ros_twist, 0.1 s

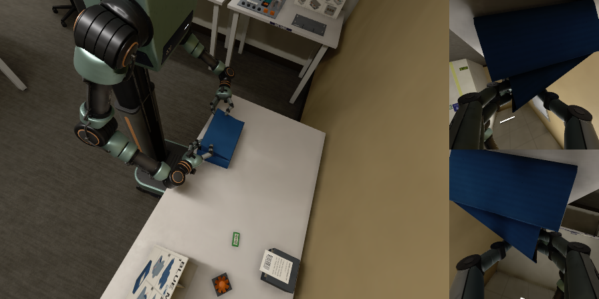R 282 -103 909, 24 94 -22, -93 16 -33, 38, tips 0 -27 145, 12 29 147, -12 28 146. L 288 106 909, 19 -96 -22, 94 11 33, 41, tips 0 30 146, 12 -28 147, -12 -28 146. Base. Camera 402 -589 1753, -3 51 -86, 95 29 14

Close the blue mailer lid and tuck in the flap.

right_twist: {linear: {x: 0.000, y: 0.000, z: 0.000}, angular: {x: 0.00, y: 0.00, z: 0.00}}
right_gripper: {position: 0.022}
right_thumb: {thumb_x: 0.000, thumb_y: 0.000, thumb_z: 0.012}
right_index: {index_x: 0.000, index_y: 0.000, index_z: 0.000}
right_middle: {middle_x: 0.000, middle_y: 0.000, middle_z: 0.000}
left_twist: {linear: {x: 0.000, y: 0.000, z: 0.000}, angular: {x: 0.00, y: 0.00, z: 0.00}}
left_gripper: {position: 0.040}
left_thumb: {thumb_x: 0.000, thumb_y: 0.000, thumb_z: 0.000}
left_index: {index_x: 0.000, index_y: 0.000, index_z: 0.000}
left_middle: {middle_x: 0.000, middle_y: 0.000, middle_z: 0.000}
cmd_vel: {linear: {x: 0.000, y: 0.000}, angular: {z: 0.00}}
